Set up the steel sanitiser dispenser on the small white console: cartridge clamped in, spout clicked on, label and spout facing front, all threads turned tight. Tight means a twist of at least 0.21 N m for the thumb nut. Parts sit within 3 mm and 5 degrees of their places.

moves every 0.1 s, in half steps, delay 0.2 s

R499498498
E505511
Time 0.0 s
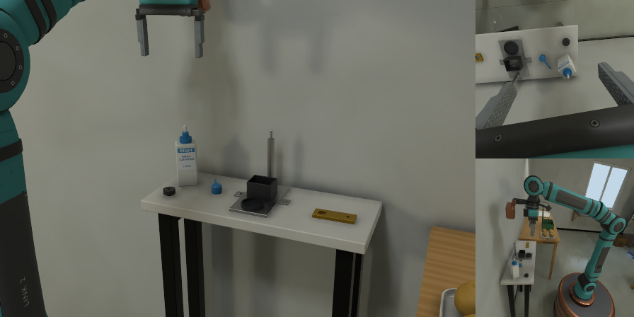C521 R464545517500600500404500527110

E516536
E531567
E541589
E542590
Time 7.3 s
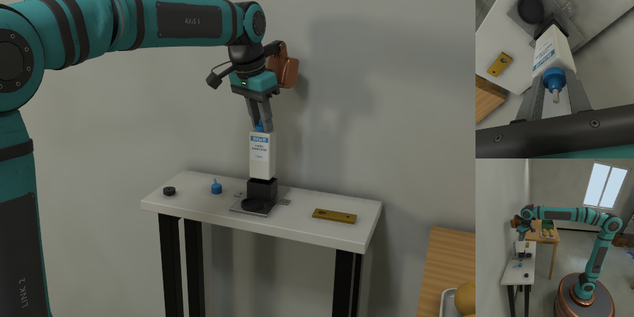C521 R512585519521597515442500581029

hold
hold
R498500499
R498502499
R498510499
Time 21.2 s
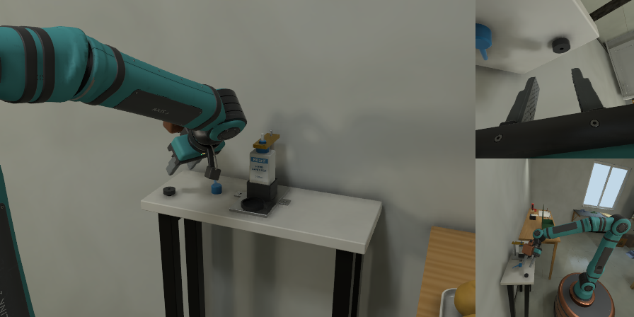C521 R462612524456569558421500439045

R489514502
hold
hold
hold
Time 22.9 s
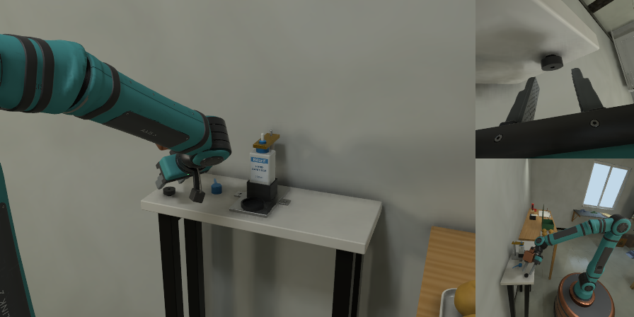C521 R457620526456565562418500442045

R497514500
R498506499
hold
hold
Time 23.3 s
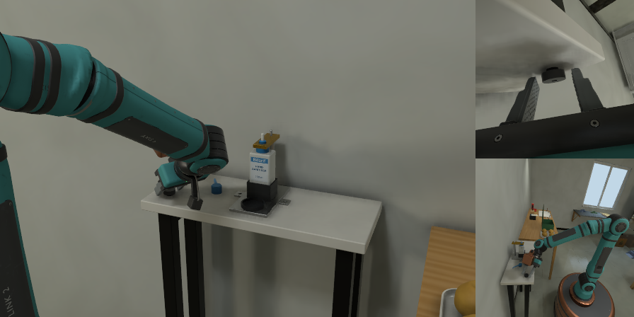C521 R456625528456564563418500443045

R500498497501500498478
hold
hold
R500498500
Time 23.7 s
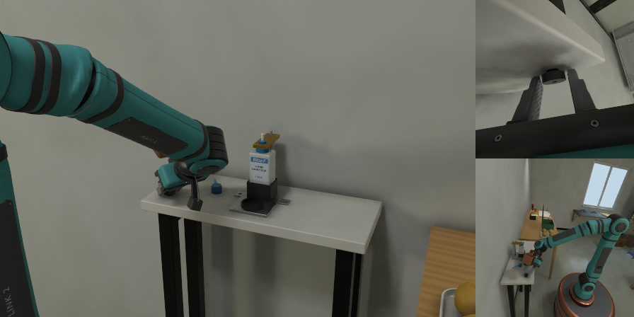C521 R456625528456564563418500443028

hold
R498498499500500500494
R498498499
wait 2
R500490497
R504476498500504500500
R523452502500512500500
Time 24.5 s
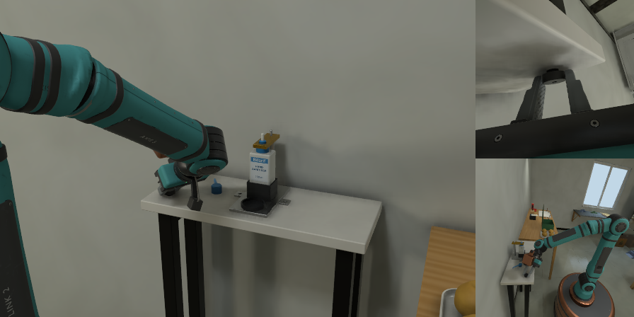C521 R456625528456564563418500443028

R548430504500522500500
R575416506500530500500
R593412510502536501500
R604416509502540501500
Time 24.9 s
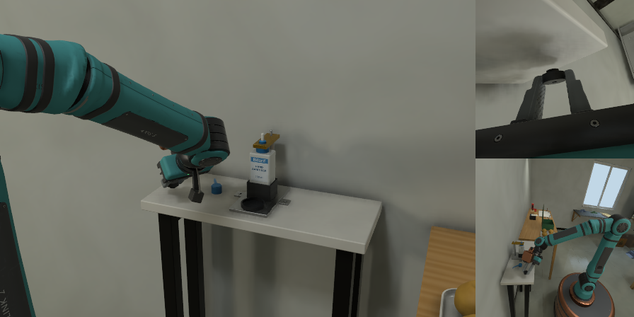C521 R458621528459565564416500446028

R608420510500542500500
R613420509501542498500
R615422509501544498500
R617426510501542498500
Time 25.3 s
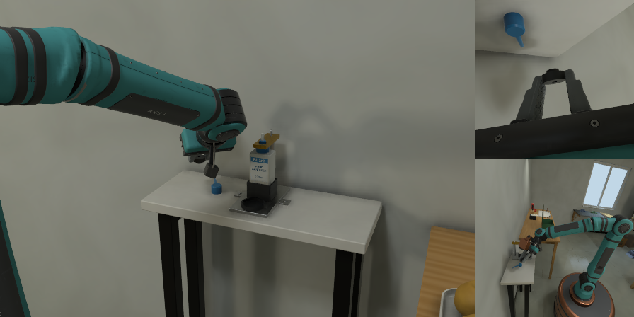C521 R477604530475564573405499469028

R619430509500542498500
R616440509500538498500
R610450507500536498500
R592468505500528498500
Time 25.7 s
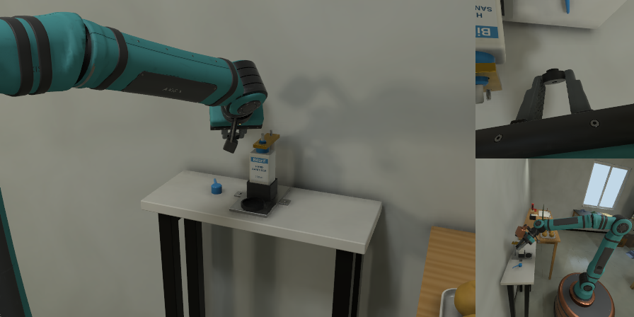C521 R498591532495564576400499494028

R570484503500520500500
R542500502
R520508500
R504506499502502498500
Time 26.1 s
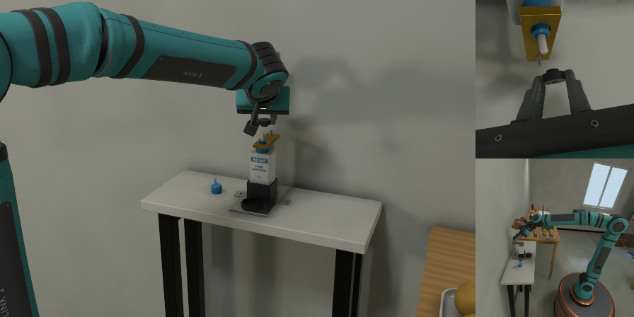C521 R515585533509565576401500512028

hold
hold
hold
R496500501
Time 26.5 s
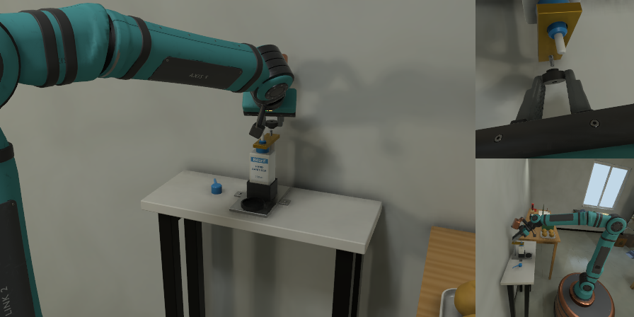C521 R518586533511564576401500514028

R496502501
R496506501
R498510498
R498514498
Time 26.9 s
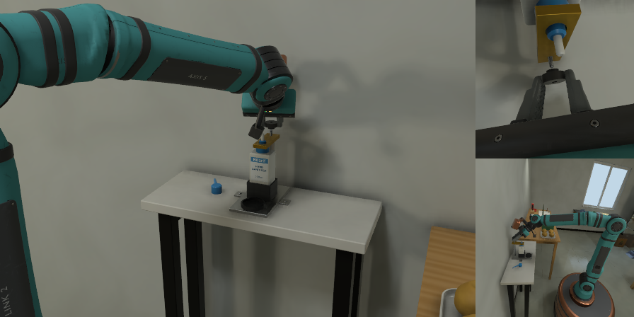C521 R518587534511564576401500514028

R498514498
R498512498
R498508498500502500500
R500504498500516500500
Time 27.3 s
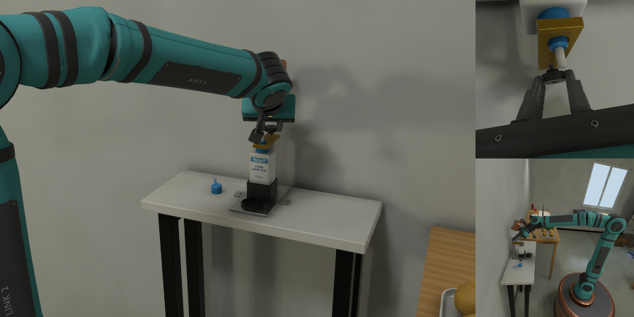C521 R517589534511564576401500514028

R500504498498530500500
R500504498498542500500
R500504498498546502500
R499504498499546502500
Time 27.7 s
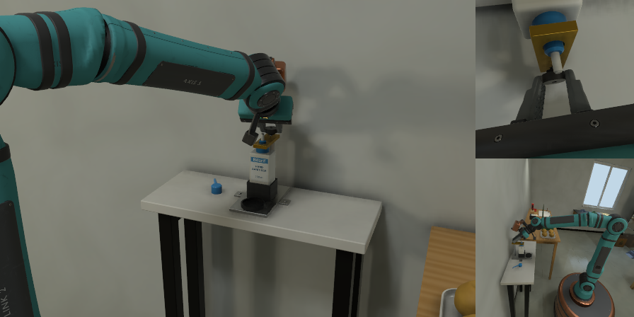C521 R518590533520564574403500525028

R499504498499544503500
R499502498501538502500
R499502498501532502500
R499502498501522502500
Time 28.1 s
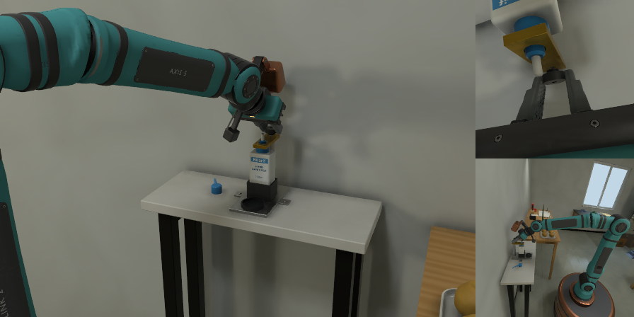C521 R518590533540565565414501551028

hold
hold
hold
hold
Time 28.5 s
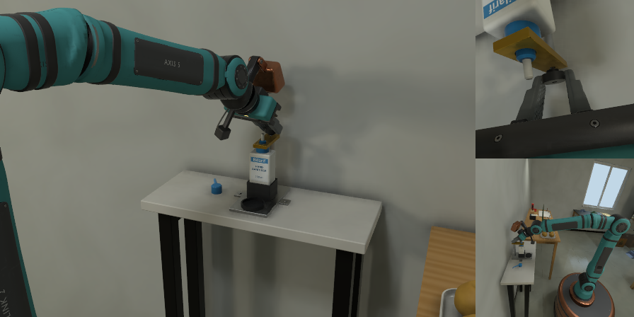C521 R518590533547564560421500561028

R499498498500500500500
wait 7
R499498498500500500512
hold
hold
hold
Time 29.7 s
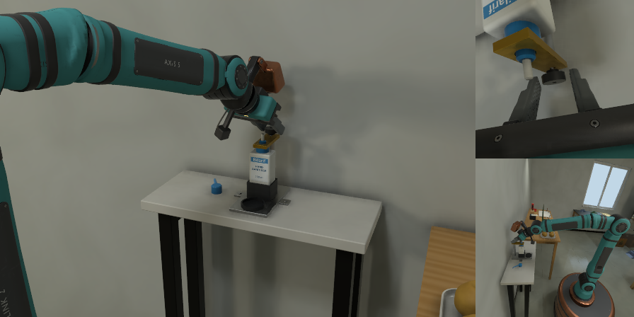C521 R518590533547564560421500561040

R499496498
R499490498
R499484498
R500478497
R501476494
R507482489
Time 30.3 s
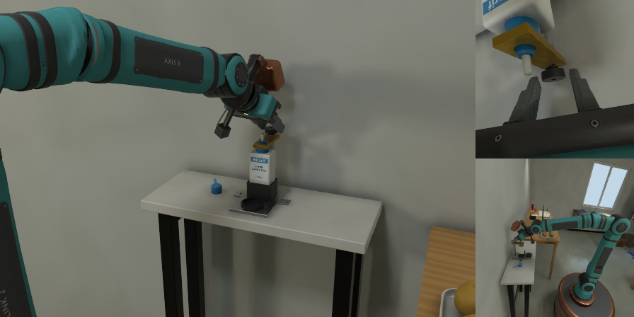C521 R518589533547564560421500561040

R513492485
R512506486
R507514492
R510514500
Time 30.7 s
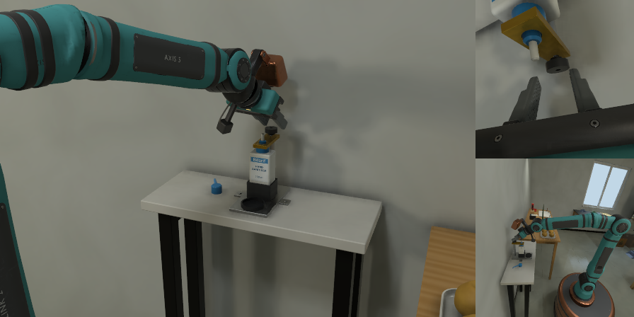C521 R520586532547564560421500561040

R519512505
R528512501
R529512492
R523512480
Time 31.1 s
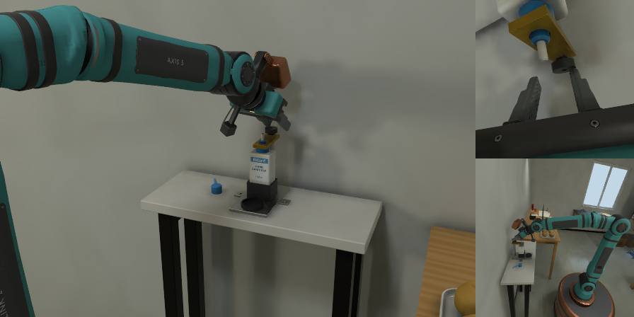C521 R522587531547564561421499561040

R511512471
R494512469
R480512477
R472512494
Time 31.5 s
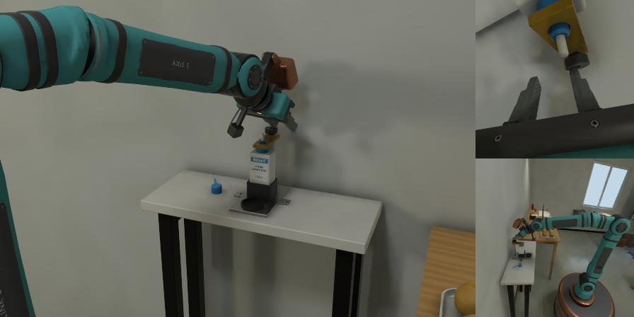C521 R525587528547563562421499561040

R473512508
R483512521
R494512528
R508512527
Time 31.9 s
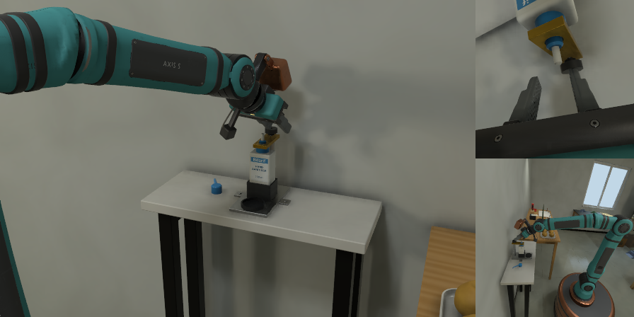C521 R521587527547563561421499562039

R519512521
R528512506
R529512492
R520512477
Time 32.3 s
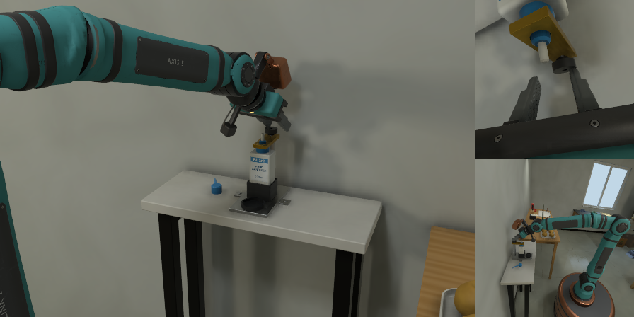C521 R522587531547564561421499561040

R510512470
R492512471
R480512478
R472512494
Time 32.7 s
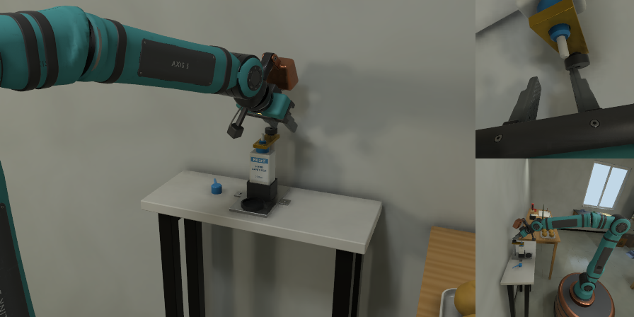C521 R525587528547563562421499561040

R473512508
R482512522
R494512528
R508512527
